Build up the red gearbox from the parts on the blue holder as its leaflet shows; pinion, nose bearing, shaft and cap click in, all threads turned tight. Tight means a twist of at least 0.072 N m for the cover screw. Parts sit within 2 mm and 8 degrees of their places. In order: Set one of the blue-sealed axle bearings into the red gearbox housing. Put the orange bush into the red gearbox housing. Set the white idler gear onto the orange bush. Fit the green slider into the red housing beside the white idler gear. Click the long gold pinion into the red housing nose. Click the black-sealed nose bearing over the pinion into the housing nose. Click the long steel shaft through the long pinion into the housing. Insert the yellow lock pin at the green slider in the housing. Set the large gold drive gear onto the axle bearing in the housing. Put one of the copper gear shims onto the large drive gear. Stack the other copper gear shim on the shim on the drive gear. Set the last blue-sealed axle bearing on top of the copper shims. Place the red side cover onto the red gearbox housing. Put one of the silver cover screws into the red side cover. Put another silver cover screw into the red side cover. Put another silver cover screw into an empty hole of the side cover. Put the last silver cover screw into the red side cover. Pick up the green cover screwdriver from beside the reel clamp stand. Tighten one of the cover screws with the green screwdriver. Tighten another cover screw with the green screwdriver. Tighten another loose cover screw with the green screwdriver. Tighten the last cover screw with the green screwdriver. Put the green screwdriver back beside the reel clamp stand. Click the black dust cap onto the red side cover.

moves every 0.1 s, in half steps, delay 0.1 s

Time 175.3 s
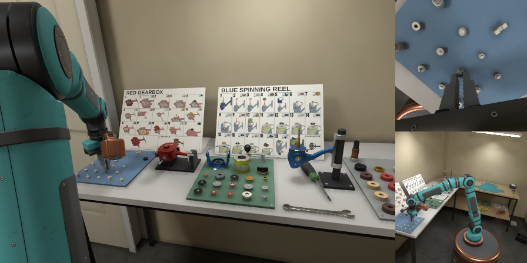C519 R404604453500600500568500573008

hold
hold
hold
R501476498
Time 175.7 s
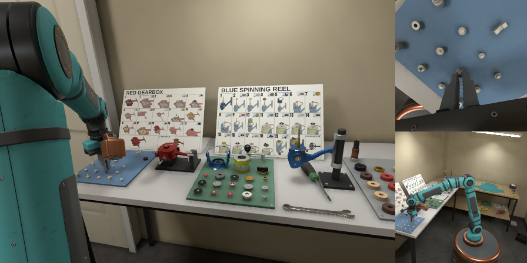C519 R404604453500600500568500573007

R504454498
R521436499
R543430500
R579436503
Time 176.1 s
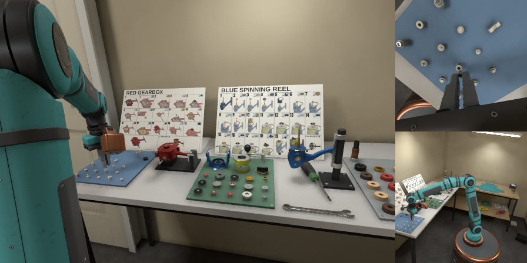C519 R405598453500600500568500573007

R606448504
R628460506
R638466506
R640468505
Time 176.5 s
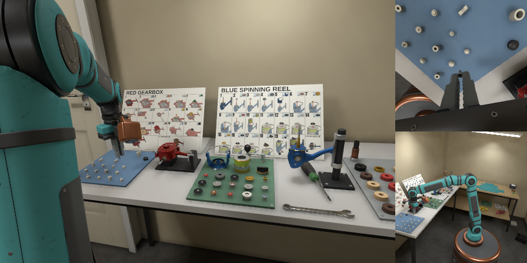C519 R421590454500600499568501573007

R642470504
R643470505
R643472505501500498500
R642474507
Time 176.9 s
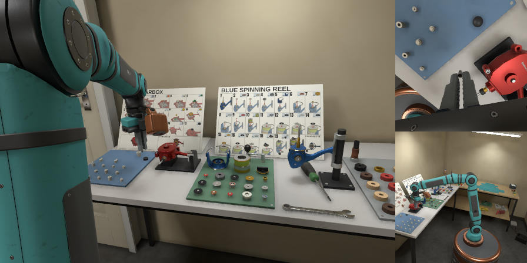C519 R444585455500600499568501573007

R638480506
R619494504
R594512503
R558530500
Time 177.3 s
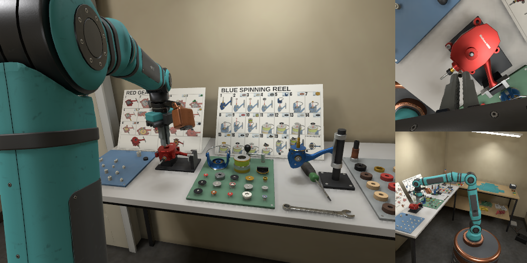C519 R462583456500600500568500573007

R530538501
R511532499
hold
hold
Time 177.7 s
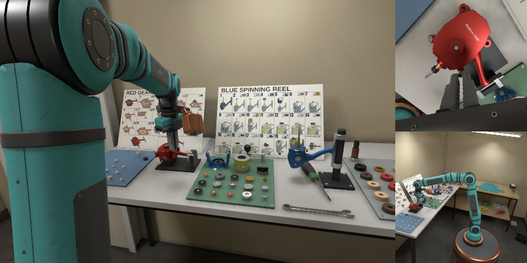C519 R470589456500600500568500573007

hold
hold
R500500500
R500502500
R500504500
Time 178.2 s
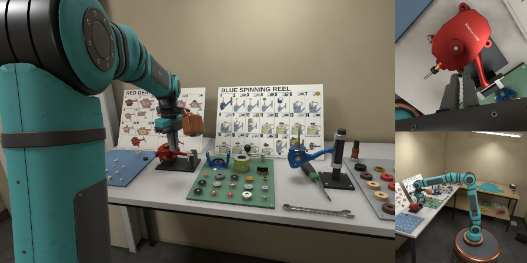C519 R470589456500600500568500573007

hold
R500504497
R500504497
R500504497
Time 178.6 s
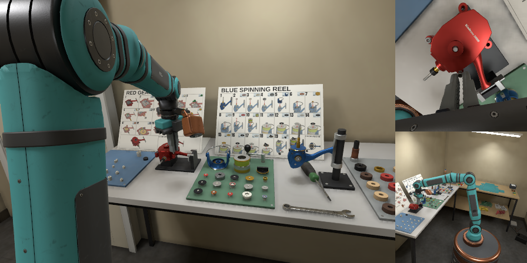C519 R470590456500600500568500573007

hold
hold
hold
R501504498
R501508498
